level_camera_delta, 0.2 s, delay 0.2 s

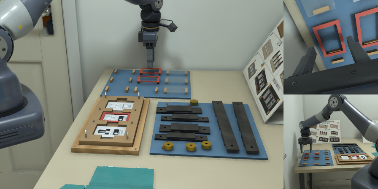R 27 430 1303, -1 100 0, -11 0 -99, 64. Base. Camera 480, -1 40 92, 100 2 0

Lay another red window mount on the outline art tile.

R499509500 B500500500
